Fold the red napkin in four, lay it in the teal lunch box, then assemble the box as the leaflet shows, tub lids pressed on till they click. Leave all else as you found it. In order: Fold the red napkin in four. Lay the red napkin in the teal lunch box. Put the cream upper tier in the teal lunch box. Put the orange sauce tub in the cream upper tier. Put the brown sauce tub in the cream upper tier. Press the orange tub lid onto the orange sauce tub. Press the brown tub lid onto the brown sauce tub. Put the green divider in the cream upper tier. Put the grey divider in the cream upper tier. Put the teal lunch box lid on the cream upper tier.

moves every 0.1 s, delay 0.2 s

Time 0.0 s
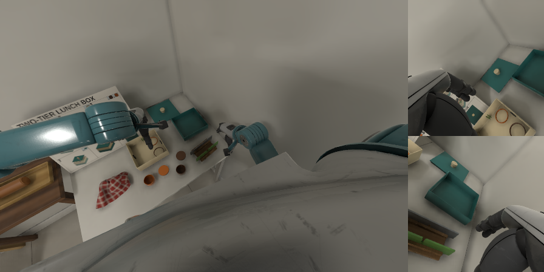C559 R518635325500600500461500592096t515488623i521606624m504606625e566605245 L444598313500600500539500408096t515512623i521394624m504394625e387552261 E477559

hold
B499504502
B496514508
B492527516
B487539523
B484549528
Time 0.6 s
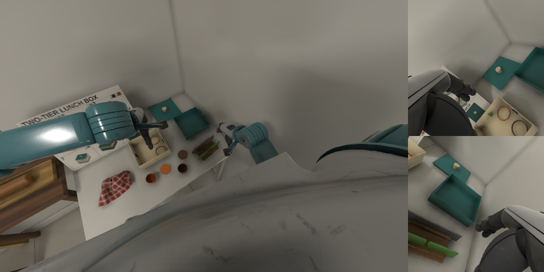C559 R518636325499600500461500592096t515488623i521606624m504606625e566605244 L444598312500600500539500408096t515512623i521394624m504394625e387552261 E477559

B482555532
B482557533
B482556533
B483552530
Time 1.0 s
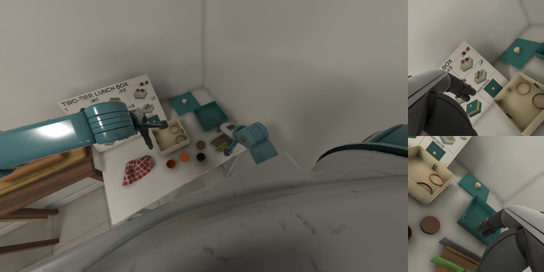C559 R518636325500600500461500592096t515488623i521606624m504606625e569605246 L444598312500600500539500408096t515512623i521394624m504394625e390552264 E477559

B486544525
B489533519
B494520512
hold
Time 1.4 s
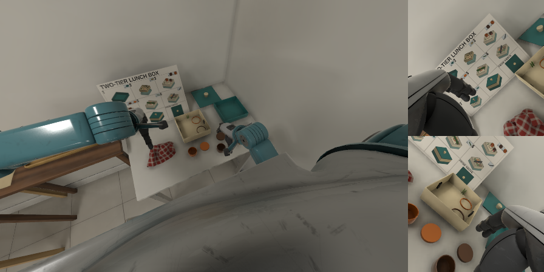C559 R519635326500600500461500592096t515488623i521606624m504606625e568605246 L445598313500600500539500408096t515512623i521394624m504394625e389552263 E477559

hold
hold
hold
hold
